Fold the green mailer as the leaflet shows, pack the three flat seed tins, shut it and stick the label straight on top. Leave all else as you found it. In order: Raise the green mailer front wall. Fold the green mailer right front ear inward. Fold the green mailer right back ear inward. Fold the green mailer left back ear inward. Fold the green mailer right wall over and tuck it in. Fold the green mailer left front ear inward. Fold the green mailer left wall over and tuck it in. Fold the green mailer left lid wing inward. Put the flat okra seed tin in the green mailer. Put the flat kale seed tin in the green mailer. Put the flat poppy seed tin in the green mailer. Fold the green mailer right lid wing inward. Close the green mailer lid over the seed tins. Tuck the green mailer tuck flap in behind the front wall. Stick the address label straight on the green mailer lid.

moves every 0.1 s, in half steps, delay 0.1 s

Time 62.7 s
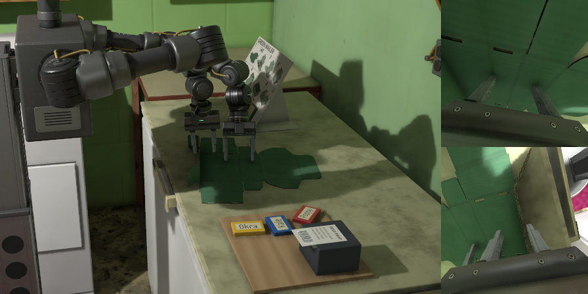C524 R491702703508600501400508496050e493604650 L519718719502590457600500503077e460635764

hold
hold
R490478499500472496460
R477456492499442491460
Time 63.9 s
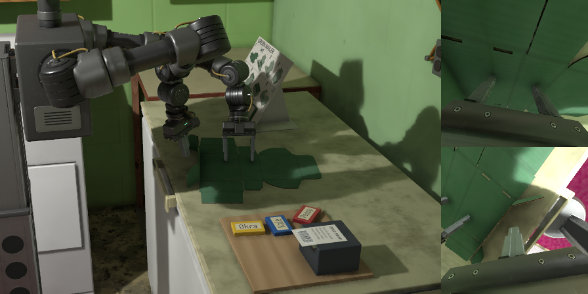C524 R477702690516598513449520417000e494598643 L519718719501590457600500503077e460635764

R505564460499428491500e523548448
R508558461499434491500e522548441
R520538450499458494500e523546415
R537516440499484498500e520530394
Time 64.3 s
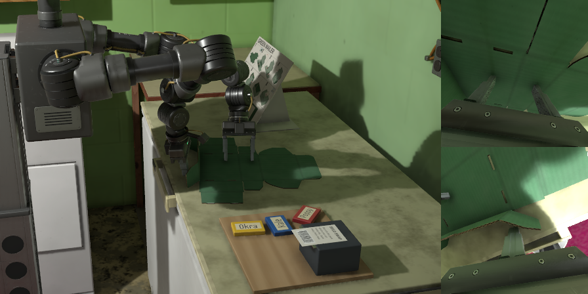C524 R478714682515597520497521402000e499608632 L519718719501590457600500503077e460635764

R558506448
R574502472
R575502503
R568502526501500502500
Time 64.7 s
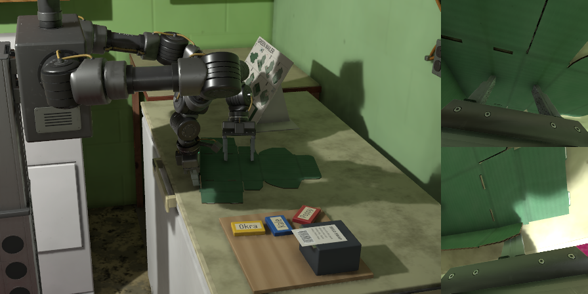C524 R488716672514597521504521402000e502613614 L519718719501590457600500503077e460635764

R550502547500498507500
R536504558499498510500
R515504563500498512500
R497504559500498512500e496500549
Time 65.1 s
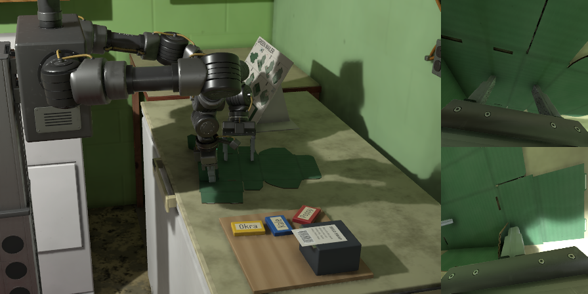C524 R499716680510597521504521402000e502613616 L519718719501590457600500503077e460635764

R478504554501498509500
R467504547501498506500
R471504530499500503500
R491502508
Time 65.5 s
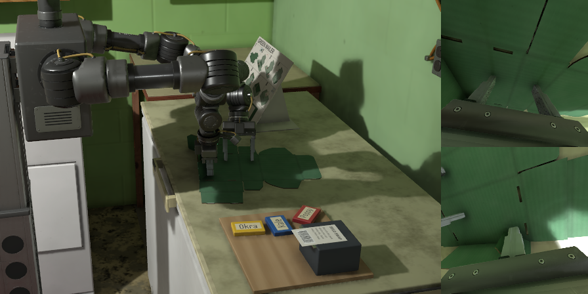C524 R495716691503598521504521402000e501614626 L519718719501590457600500503077e460635764

R521502476501502497500
R542504448500502493500
R531504429500502488500
R511504427501502486500e505486440
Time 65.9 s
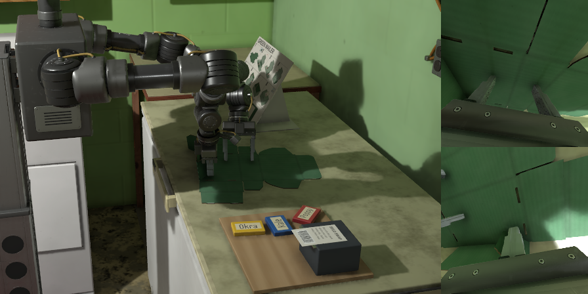C524 R498716687505598521504521402000e502614622 L519718719501590457600500503077e460635764

R519504436498502489500
R538504453494502494540
R552504466492500498540
R557504474492500498540e501510481
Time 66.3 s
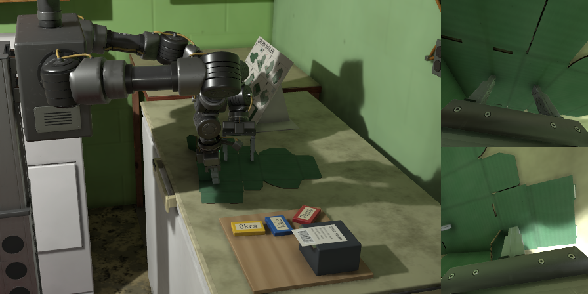C524 R502716674513597520504519402000e502612612 L519718719501590457600500503077e460635764

R562504483492500498540e501516490
R562504492492500498529e500506504
R564500503494500497500e500496523
R562502511492502498500
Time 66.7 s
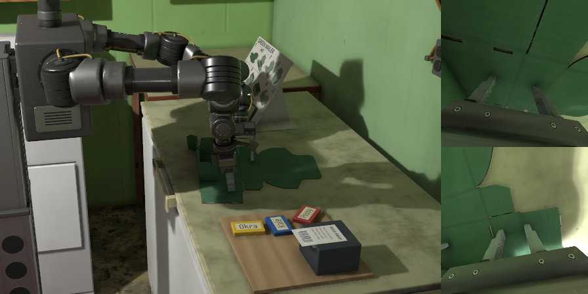C524 R515716670515598514505514401049e502613610 L519718719501590457600500503077e460635764

R564500514492502498500
R557504511494500497500
R537516509
R514528508
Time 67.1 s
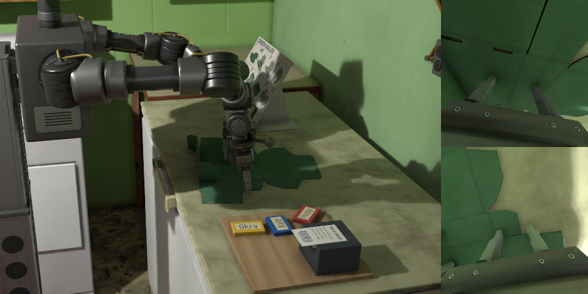C524 R527716672516598509504508400049e502613616 L519718719501590457600500503077e460635764

R502524511
R502510515
R500508521 L493528495
R501508525 L492528491
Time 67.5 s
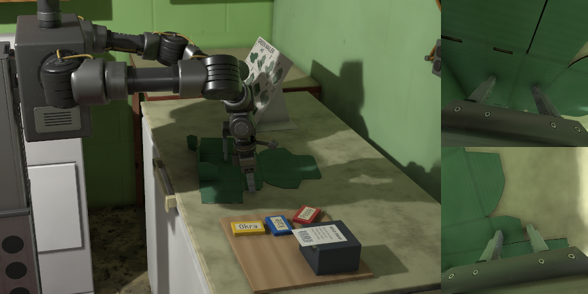C524 R529718673517598508504507400050e502615620 L519718719502590457600500503077e460635764

hold
R502508511503500501500
hold
hold
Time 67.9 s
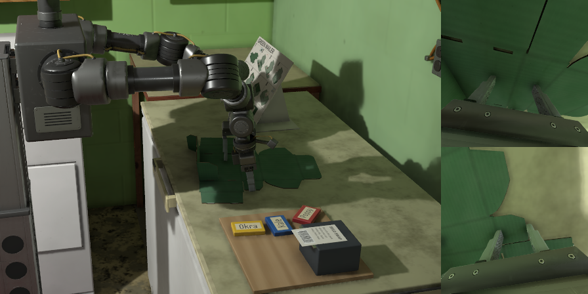C524 R529718675517598507504506400050e502616622 L519718719502591458600500503077e460635763

R502502511 L494528490
R502496511503500498500
R501482513504500495500
R500470516504500495500
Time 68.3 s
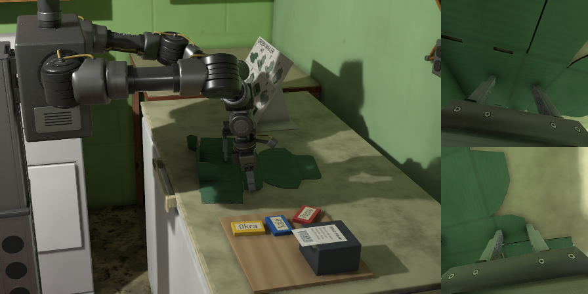C524 R529718675518598506504506400050e502615622 L519718719501591458600500503077e460635763

R500460528504500495500
R499458538505500493500
R499462551508500493500 L493528495
R498470561514500492500e495478519 L494528497
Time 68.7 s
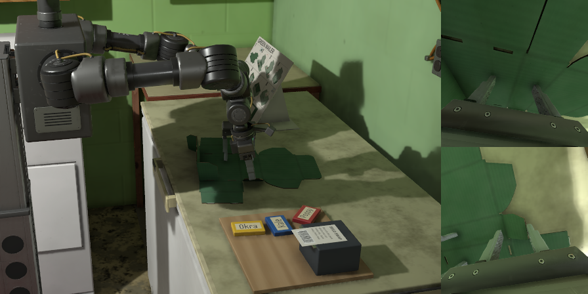C524 R528708679522597507504506400050e501610623 L519718719501591458600500503077e460635763

R499482570529500495500e501498490 L494528497
R497496571545500497500e509526451 L494528497
R498512565558498504500e513552421
R499526554563496510500
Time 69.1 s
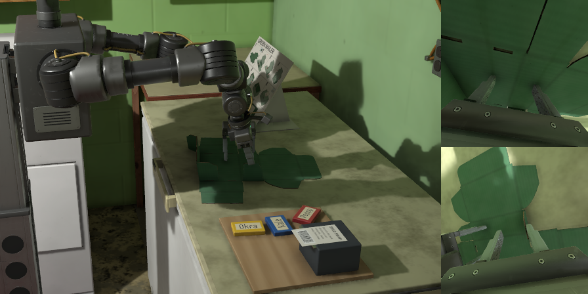C524 R528701692526593526504526404049e501607621 L519718719502590457600500503077e461635763

R500538539567496512500 L493528500
R502540531564496512500
R502530524556496509500
R499528519545494506500
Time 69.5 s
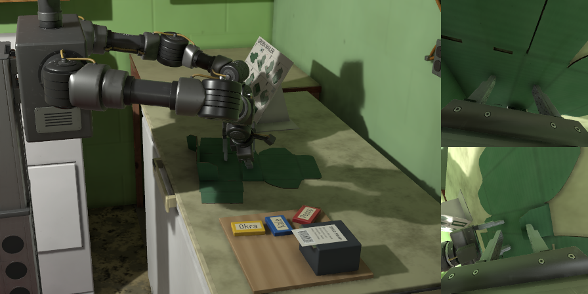C524 R527707700518574564503565424049e502624603 L519718719501590457600500503077e460635764

R500524512527496503500
hold
R502488492500502500500
R502466476490502499500
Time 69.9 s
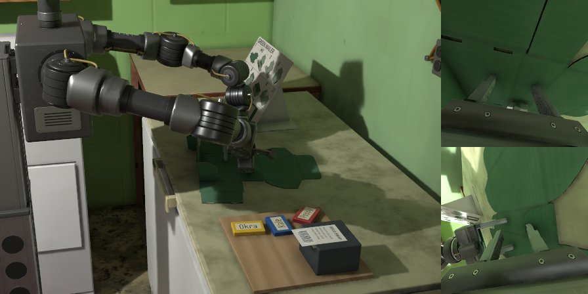C524 R527710701515564576503576435049e500636596 L519718719501590457600500503077e460635764

R505456456475504496500e508420491
R502466443460504495500e510404510
R503486441446504494500e511404547
R503498445439508498528 L493524500500500500473
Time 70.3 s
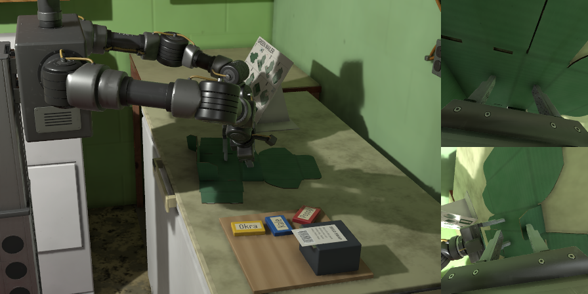C524 R527702691519577561503562421049e501623594 L519718719501590457600500503077e460635764

R496480472460536518500 L493508500
R481460506485570538500 L494488501503506498500
R458468536500588548500e500478569 L493472508510530490500
R439488554503594549500e500502581 L497462518518558478500
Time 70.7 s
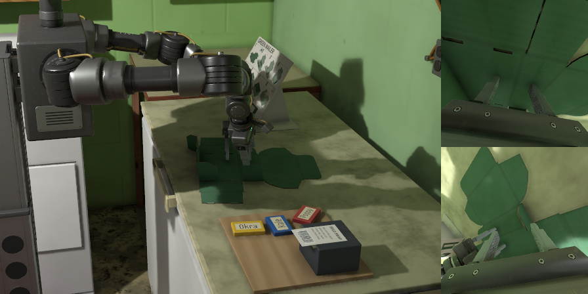C524 R526697688518591536467540415074e502610605 L519716720501591458600499499056e460634765

R427506562503592549500e499522579 L499474535522572474500
R429510566505592548500 L505490548524576473500
R434514566505592548500 L509504552524576473500
R437520564504588546500 L509508552524578473500
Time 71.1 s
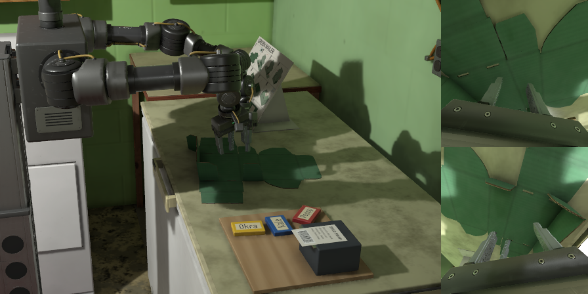C524 R512697701507595530411520458077e502613620 L520712728501596473585485449050e462625763

R452544546503562533500 L508510551524578473500
R470570524501534518500 L508508551524578473500
R484588509502514508500e493558516 L510510550524578473500
R494588501 L512510549522574474500
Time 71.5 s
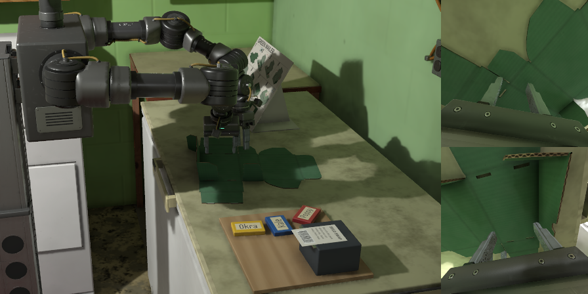C524 R503707710499595530400500496077e500624629 L523713738509599487540485410050e461619765

R500564500 L512510549517554481500
R499540498 L510510545511534487500e495512519
R499526498 L503506529
R496530498 L497504511502504499500
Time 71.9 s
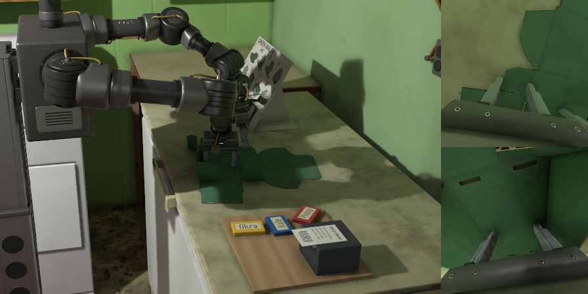C524 R503718710499595532400500496077e499632630 L525715748517598493505492400050e460616769

hold
R496532498 L503506501500500500500
hold
L501504502
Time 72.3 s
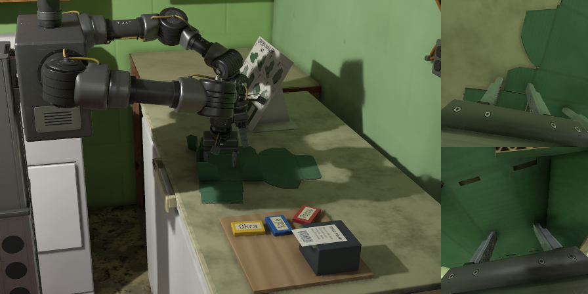C524 R503718710499595532400500496077e499633630 L525715748518598493504492400050e459617770

hold
hold
hold
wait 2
L505506504
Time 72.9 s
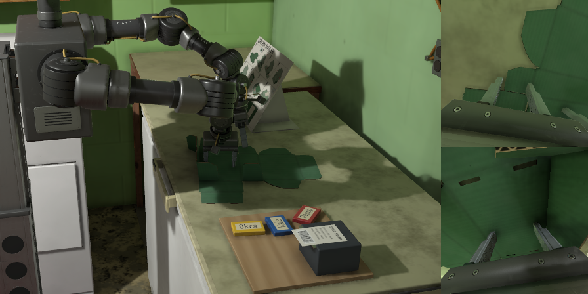C524 R503718710499595532400500496077e499633630 L525715748518598493504492400050e459617770

L505508504
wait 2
L501504502
hold
L499512503
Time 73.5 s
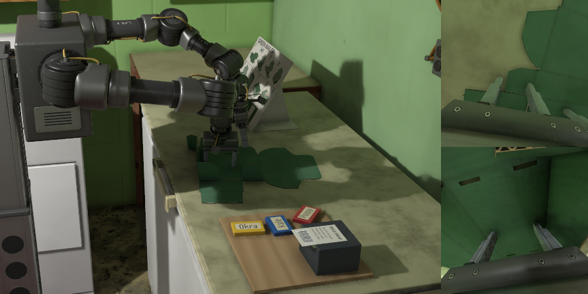C524 R503718710499595532400500496077e499633630 L525715749518598493504492400050e460618770

L497524502
L496528498
L499518491
R496532500 L501508486
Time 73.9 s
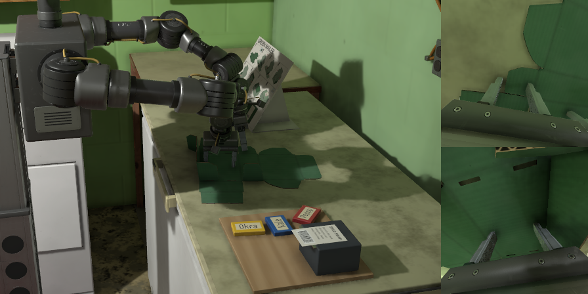C524 R503718710499595532400500496077e499633630 L525718748518598493504492400050e460620770

R498532504 L502506483
R497532506 L501504486
L502498492
R496530509 L501488490496502498500
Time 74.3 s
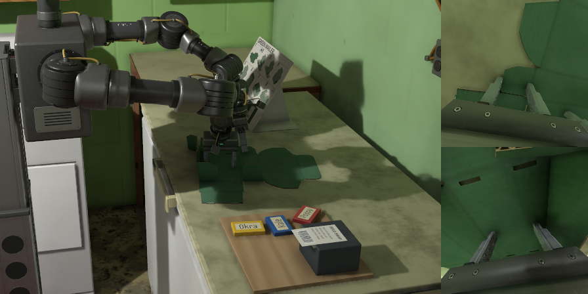C524 R503718710499595531400500496077e499633631 L524718746518598494505494400051e460620768

L502476487497500495500
R497530506 L502468480497500495500
L504462470497500495500
R496530505 L504462459494500494500
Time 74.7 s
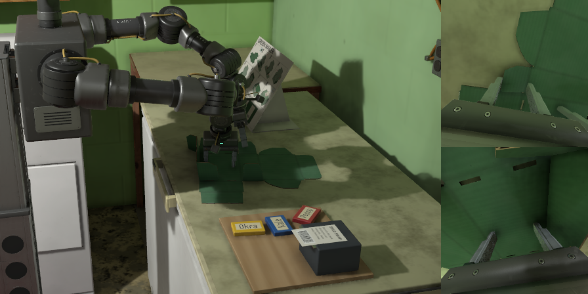C524 R503718710499595530400500496077e499632631 L525712745521598495504494400051e459616771

R497530502 L504466447492500493500
R497530499 L505478440480500493500
L505490437464500493500
L504504438448502498500
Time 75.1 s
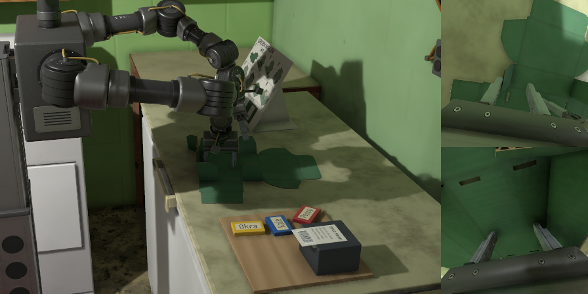C524 R503718710499595532400500496077e499633631 L525703735526596488505487401051e458610772

L504518442438502501500
L504530454433504504500
L504540467432504507500
L505534476438506505500
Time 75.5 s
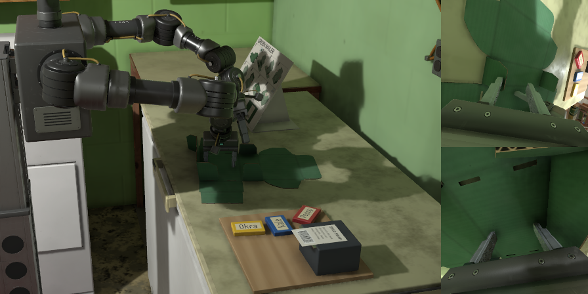C524 R503718710499595532400500496077e499633630 L525704724525583450503448415050e454621782

L502532483449506504500
L501528490466504501500
L502522492484502500500
L502502503
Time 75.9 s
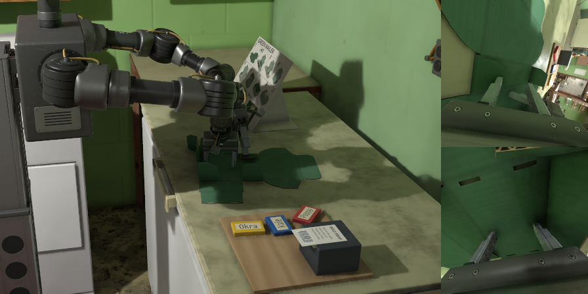C524 R503718710499595532400500496077e499633630 L526710720521564426502424435050e451637783

L501474518504498500500
L501460538518496499500
L500460556533496497500
L498478561547496498500e510410501
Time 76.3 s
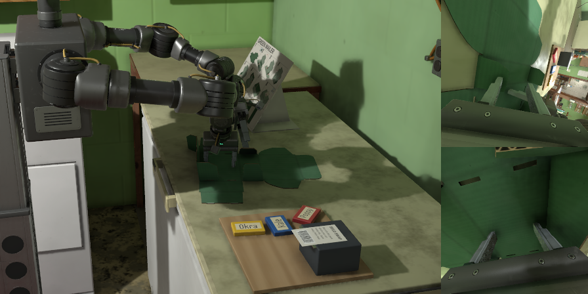C524 R503718710499595532400500496077e499633630 L526704725523569432503429429050e450633786

L499496563559496498500
L502500552561498502494
L506490531552500507500
L514488513543502510500
